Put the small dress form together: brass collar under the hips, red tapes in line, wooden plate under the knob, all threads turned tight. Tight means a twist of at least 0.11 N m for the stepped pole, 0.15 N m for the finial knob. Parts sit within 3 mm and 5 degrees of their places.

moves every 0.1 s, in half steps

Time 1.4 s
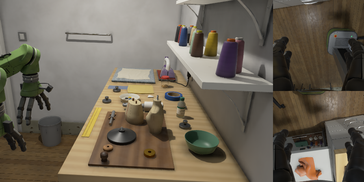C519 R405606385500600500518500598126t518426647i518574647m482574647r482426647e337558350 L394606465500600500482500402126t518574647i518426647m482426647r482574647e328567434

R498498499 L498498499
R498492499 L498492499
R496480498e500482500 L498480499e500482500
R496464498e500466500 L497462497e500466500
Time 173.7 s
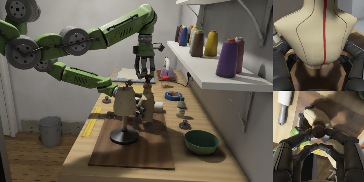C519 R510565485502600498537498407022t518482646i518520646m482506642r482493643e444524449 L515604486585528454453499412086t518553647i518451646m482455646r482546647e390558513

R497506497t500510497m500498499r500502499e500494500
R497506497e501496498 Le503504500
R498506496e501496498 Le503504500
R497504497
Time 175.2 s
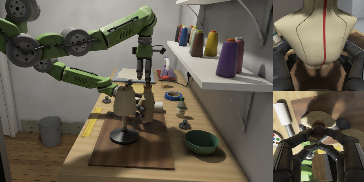C519 R510567488502600498474498404022t518482646i518520646m482506642r482494642e445526451 L515604486584528454453499412085t518553647i518451646m482455646r482546647e390558513

R507498514503616497500
R510498510503616497500
R511498509503616497500
R512498505504616495500
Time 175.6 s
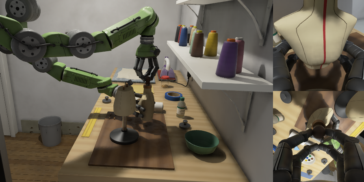C519 R513567491502600497410500456022t518483646i518520646m482506642r482494642e448528454 L515604486585528454453499412085t518553647i518451646m482455646r482546647e390558513

R513498500504616495500
R514498496503618497500
R514498493504616498500
R513498490504616495500t500512496i500482493
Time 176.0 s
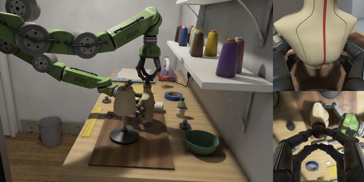C519 R516567491502600497404503529022t518482646i518520646m482506642r482494642e452528455 L515604486585528454453499412085t518553647i518451646m482455646r482546647e390558513

R511498486503616497500
R508498484503616497500
R505498481503618497500
R501498480503616497500t500512496i500484495m500496499
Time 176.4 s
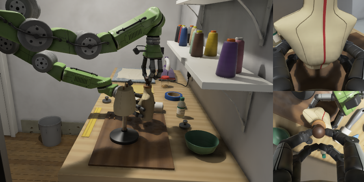C519 R519567488502600497458503591022t518482646i518520646m482506642r482494642e453529453 L515604486584528454453499412085t518553647i518451646m482454646r482546647e390558513

R497498479504616498500r500503499
R491498480503616497500t500511496m500497499
R488498480503618497500i500485495r500502499
R486498483503618497500t500510496i500486495m500499499r500502499
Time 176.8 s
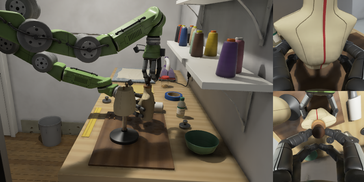C519 R519567484502600498550501586022t518482647i518520646m482506643r482493643e453532452 L515604486584528454453499412085t518553647i518451646m482454646r482546647e390558513

R481500485503618497500i499487496r500501500
R479498488503616497500
R476498491503616497500t501511496i499486495m500498499r500503499
R479498493503598497500t500506498i500493498m500499500r500501499
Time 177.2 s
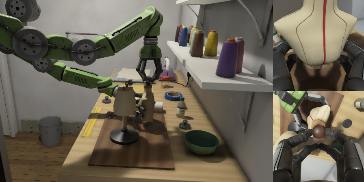C519 R516567482502600498598498519022t518481646i518519646m482507642r482493643e450533450 L515604486584528454453498412085t518553647i518451646m482454646r482546647e390558513

R485500496501564498500t500499500i500499500m500500501r500500499
R491500498500530500500i500501500m500501500r500499500
R496500499500502500500t500499500i500502500m500502500r500498500
R503498500499468502500t500498500i500502500m500503500r500497501
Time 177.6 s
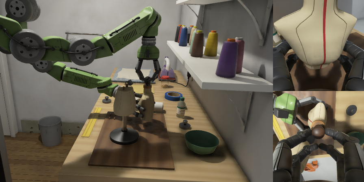C519 R514568482502600498600497491026t518479647i518521647m482508643r482492643e449534450 L515604486584528454453499412085t518553647i518451646m482454646r482546647e390558513

R508496499499424502500t500497500i500503500m500503500r500497501
R513496500499394502500t500494500i500506500m500512502r500488502
R513496503499384502500i500504500m500513503r500487503
R512496507497384503500t500498500i500502500m500512503r500488503
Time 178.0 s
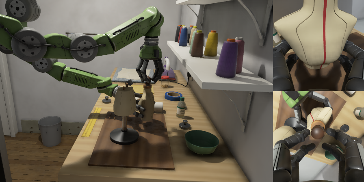C519 R517567482502600498583499555036t518474647i518526647m482518645r482482645e451530450 L515604486585528454453499412085t518553647i518451646m482454646r482546647e390558513

R510498510497384503500m500507502
R506498515499384502500m500504501r500496501
R503498515499386502500
R497498516499384502500m500502500
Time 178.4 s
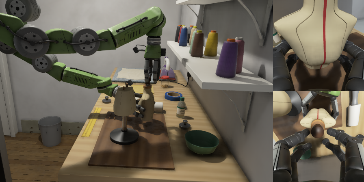C519 R520567486502600498514502599036t518474647i518526647m482524647r482475647e452524452 L515604486585528454453499412085t518553647i518451646m482454646r482546647e390558513

R493498515499384502500
R489498514499384502500
R486498514497384500500
R484498510497382500500
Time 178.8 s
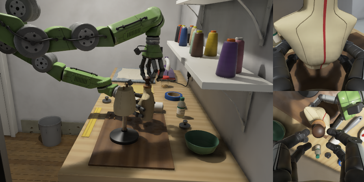C519 R518567489502600498435503576036t518474647i518526647m482526647r482475647e451521453 L515604486585528454453499412085t518553647i518451646m482454646r482546647e390558513

R482498506497384503500
R481498505497384503500
R479498501497384503500
R477500497497384503500
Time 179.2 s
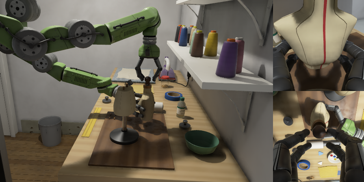C519 R515568491502600498400502501036t518474647i518526647m482526647r482475647e448518453 L515604486585528454453499412085t518553647i518451646m482454646r482546647e390558513

R479498493497384503500e488506495
R480498489497384503500e491512495
R483498486499384502500e491510492
R487498484499384502500e490504490 Le504500501
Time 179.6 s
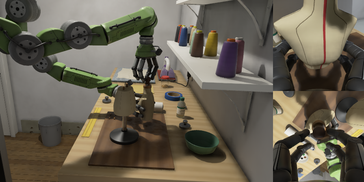C519 R512567489502600498433500426036t518474647i518526647m482526647r482475647e445520451 L515604486585528454453499412085t518553647i518451646m482454646r482546647e390558513

R490500481497384503500e493502489 Le503504500
R492498481496384502500e498502490
R495498481497382503500e501506493
R498498483497398503500t500506500i500495500m500495500r500506500
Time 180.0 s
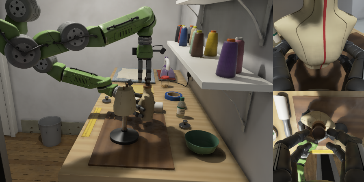C519 R510568486502600498501498400036t518474647i518526647m482526647r482475647e443521449 L515604486585528454453499412085t518553647i518451646m482454646r482546647e390559513

R499498486499430502500m500490500
R499498492499460502500t500506500i500495500m500495500r500506500e503500497
Rt500506500i500495500m500495500r500505500e507506501 Le507492501
R497498497500496500500t500502500i500495500m500497500
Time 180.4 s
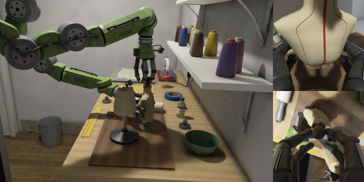C519 R511568484502600498545497411025t518480647i518521647m482519647r482481647e443521448 L515604485585528454453499412085t518553647i518451646m482454646r482546647e390559513

Rt500506498i500492497m500492498r500508497
Rt500515493i500478491m500480491r500520491
R496498502501526498500t500521490i500472486m500475487r500525487
R495498509501572498500t500518492i500475489m500484492r500516492
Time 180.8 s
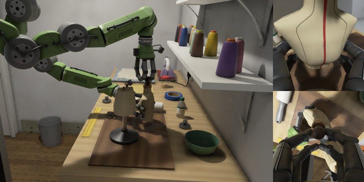C519 R511567484502600498540497408021t518482646i518519646m482506642r482495642e443522448 L515604486585528455453500412085t518553647i518451646m482454646r482546647e390558513

R496498515501606498500t501517493m500489495r500511495
R497498516503616497500t501516494i500477491m500490496r500510496
R500498516503618497500
R503498515503618497500t500515494i500478491m500491496r500509496
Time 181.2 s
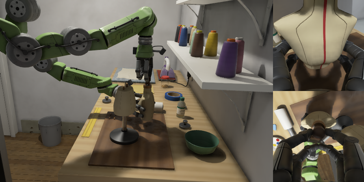C519 R511568488502600498461499408021t519482646i518519646m482506642r482495642e445525451 L515604486585528454453499412085t518553647i518451646m482454646r482546647e390558513

R508498512503618497500t500514495i500480492m500492497r500508497
R511498509503618497500t500513495i500481493m500494497r500506497
R513498506503618497500t500512496i500482494m500495498r500505498
R515498504503618497500i500483494r500504498
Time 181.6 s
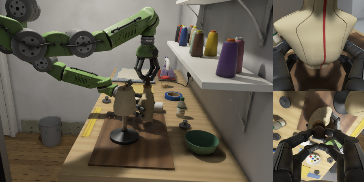C519 R513568490502600498409501459021t519482646i518520647m482506643r482494643e449527454 L515604486585528454453499412085t518553647i518451646m482454646r482546647e390558513

R516498500503618497500t500511496i500484494m500496498
R515498494503618497500t500510497i500485495m500497499r500503499
R513496490503616497500t500509497m500498499r500502499
R510496488503618497500i501486496m500499500r500501500
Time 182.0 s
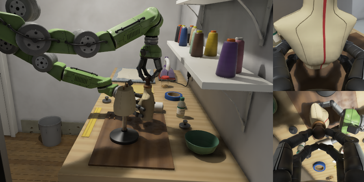C519 R517568490502600498415503552022t519482647i518520647m482507643r482494643e452527454 L515604486584528454453498412085t518552647i518451646m482454646r482546647e390558513

R508498484503618497500t500508497i501487496
R505498481503618497500i501488496m500500501r500500501
R502496481503618497500t500507497i501489496
R499498479503618497500t500507498i501489497m500501500r500499500
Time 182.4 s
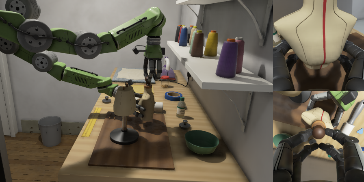C519 R519568487502600498473503596022t519482647i518520647m482508644r482493644e453528453 L515604486584528454453498412085t518552647i518451646m482454646r482546647e390558513

R494498479503618497500i501490497
R491498480503618497500t500507498i501491497m500501500r500499500
R487498481503618497500i501491497
R483498483503618497500t500508497i501491497
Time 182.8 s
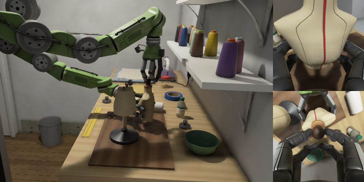C519 R519568484502600498564500577023t519481647i518519647m482508644r482492644e453532451 L515604486584528454453498412085t518552647i518451646m482454646r482546646e390558513

R480498486503618497500i501490497m500499500r500501500
R478498489503618497500i501490497
R481498492501598498500t500504499i501495499
R487498494501564498500t500500501i500499500m500501500r500499500
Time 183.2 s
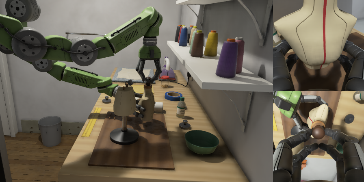C519 R515568482502600498600498507023t518481647i518520647m482508644r482492644e450534450 L515604485584528454453499412085t518553647i518451646m482454646r482546646e390558513

R493498496500530500500t500499500i500501500m500502500r500498500
R495498496500504500500t500499500i500502500m500503500r500497500
R501498498500468500500t500498499i500503499m500503500r500497500
R508498499499424502500t500498499i500503499m500503500r500497500
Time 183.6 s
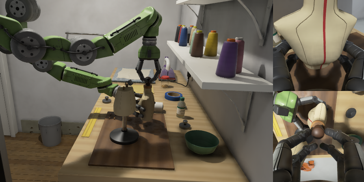C519 R515568482502600498600498497027t518478648i518521647m482510644r482490644e450533450 L515604486584528454453499412085t518553647i518451646m482454646r482546647e390558513

R512496502497392503500t500493499i500507500m500512501r500488501
R512494505497384503500i500504500m500513502r500487502
R511494509499384502500t500498500m500511502r500489502
R508496512499384502500r500494501
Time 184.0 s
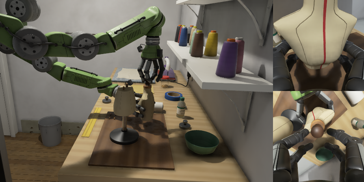C519 R518567483502600497574500567038t518472647i518526646m482521645r482479645e452528450 L515604486585528454453499412085t518553647i518451646m482454646r482546647e390558513

R504498514499382502500t500502500m500503501r500497501
R500498516499382502500
R496498515499384502500r500499500
R493498515499384502500m500501500r500499500
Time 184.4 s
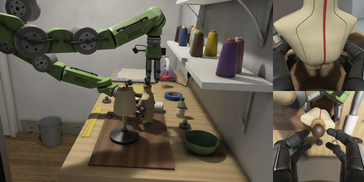C519 R520567487502600498487502599036t518474647i518526646m482525647r482475647e452523452 L515604486585528454453499412085t518553647i518451646m482454646r482546647e390558513

R489498514496382502500
R486498514496382502500
R484498510499384502500
R481498508499384502500
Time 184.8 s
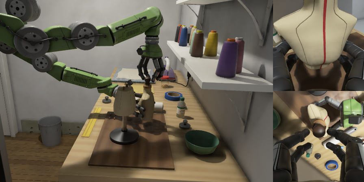C519 R518567490502600497423503564036t518474647i518526646m482526647r482474646e450520453 L515604486585528454453499412085t518553647i518451646m482454646r482546647e390558513

R477500502497382503500
R477498499497382503500
R478498495497384503500
R479498491497384503500e488506495
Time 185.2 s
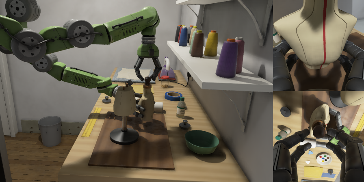C519 R514567491502600498404501473036t518474647i518526646m482526647r482474646e447518453 L515604486585528454453499412085t518553647i518451646m482454646r482546647e390558513

R482500488497382503500
R484500484497382503500e489506491
R488496483499382502500e492506491
R490498481497382503500e495508491
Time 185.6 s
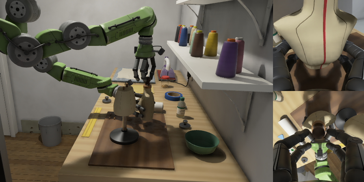C519 R511567488502600498457499410036t518474647i518526646m482526647r482474646e444520450 L515604486585528454453499412085t518553647i518451646m482454646r482546647e390558513

R492498481497384503500e499502492
R497500479497382503500e502502491
R500498482499398502500t500506500i500495500m500495500r500505500
R500498487499428502500t500510500i500490500r500510500e504498495
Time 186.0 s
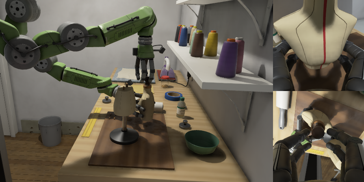C519 R511567484502600498536498407034t518475647i518525646m482525647r482475646e443521448 L515604486585528454453499412085t518553647i518451646m482454646r482546647e390558513

R501498493497460500500t500505500m500495500r500505500e506502499
R499498494498484499500t500502500i500495500m500495500r500505500
R497498497500496500500t500500499i500501500m500495500r500503500
Rt500506498i500492498m500494498r500507498
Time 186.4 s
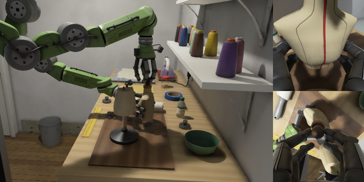C519 R511567484502600498553497415025t518479647i518520647m482518647r482483647e443521448 L515604486585528455453499412085t518553647i518451646m482454646r482546647e390558513

Rt500517493i500477490m500481491r500520491
R496498502501526498500t500525489i500465482m500470484r500530483
R494498508501572498500t500526488i500465481m500474486r500526485
R493498515503608497500t500525489i500466482m500481490r500518490
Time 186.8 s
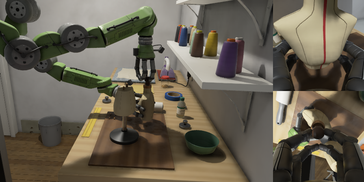C519 R511567484502600498541497409020t518481646i518518646m482506641r482496641e444522449 L515604485585528455453500412085t518553647i518451646m482454646r482546647e390558513

R496498517503620497500t500523490i500468484m500484492r500516492
R499498517503620497500t500521491i500470486m500486493r500514493
R503498515503618497500t500519492i500472487m500488494r500513494
R507498514503618497500t500518493i500473488m500489495r500511495
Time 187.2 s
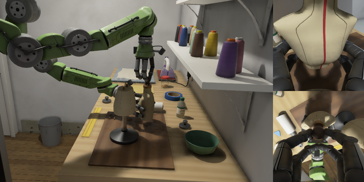C519 R511567488502600498457499410020t518482646i518518646m482506642r482495641e446526452 L515604486585528454453499412085t518552647i518451646m482454646r482546647e390558513

R510498510503620497500t500517493i500474488m500490495r500510495
R512498507503620497500t500517494i500475489m500491496
R515498504504620495500t500516494i500476490m500492496r500509496
R516498500504620495500r500508496
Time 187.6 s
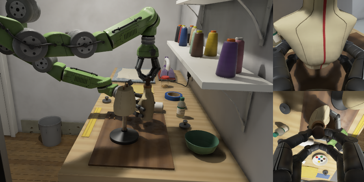C519 R514568490502600497403501474021t518482646i518518647m482506642r482495642e449528454 L515604486584528454453499412085t518552647i518451646m482454646r482546647e390558513

R515496494503620497500t500515494i500478491m500493497r500507497
R515496491503618497500t500514495m500494498r500506498
R513498487503620497500t500513495i500479492m500495498r500505498
R510498485503620497500i500480492
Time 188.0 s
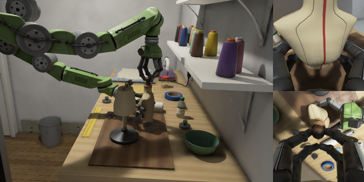C519 R518568490502600498425503566021t518481647i518518647m482507642r482495642e452528454 L515604486584528454453498412085t518552647i518451646m482454646r482546646e390558513

R507496482503620497500t500513496i500481493m500496498r500504498
R504496480503620497500t500512496i500482493
R499498479503620497500m500497498r500503498
R495498478503620497500t500512496i500483494m500498499r500502499
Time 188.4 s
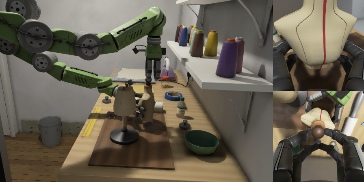C519 R520567487502600498492503600021t518481647i518518647m482507642r482495642e454529453 L515604486584528454453498412085t518552647i518451647m482454646r482546646e390558513

R489498478503620497500t500511496i500484494
R487498481503620497500
R483498483503620497500r500502499
R481498485503620497500
